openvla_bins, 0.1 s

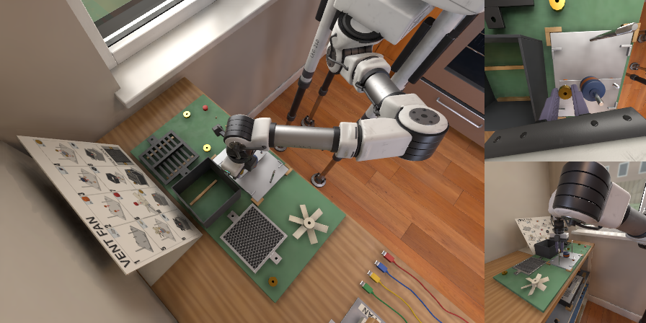R -8 26 793, -1 40 92, 55 -76 34, 24. Base. Camera 1625, 2 -40 -92

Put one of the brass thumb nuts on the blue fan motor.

128 129 130 128 128 128 0 128 128 128
